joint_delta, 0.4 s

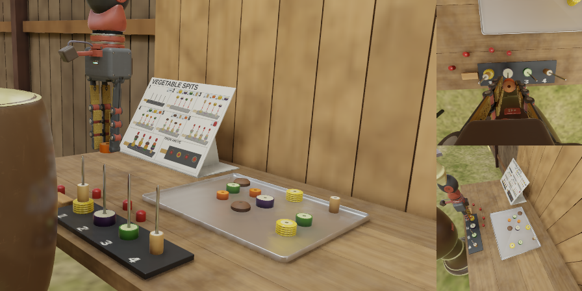R joints -2 -8 48 123 -2 17 4, 336 7 189, 0 -1 -100, -1 -100 1, 30. Torso joints 372. Base. Camera -137 -728 372, 72 66 -21, 69 -73 5

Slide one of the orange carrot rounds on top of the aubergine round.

R494497500506518500490490 B500500500
